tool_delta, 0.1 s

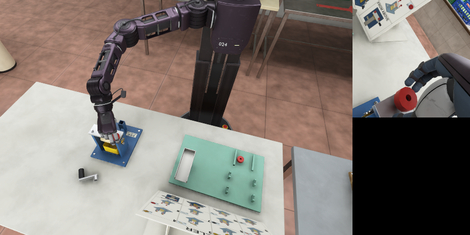R -219 691 425, 2 100 -1, 24 -2 -97, 40, tips 13 13 104, 20 66 105, 5 65 105, -8 34 55, -18 33 50. Base. Camera 860, 2 80 60, 100 -3 0

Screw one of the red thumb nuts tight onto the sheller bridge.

R500500500500500502486t500512500i500488500m500488500r500500500l500500499 B500500500
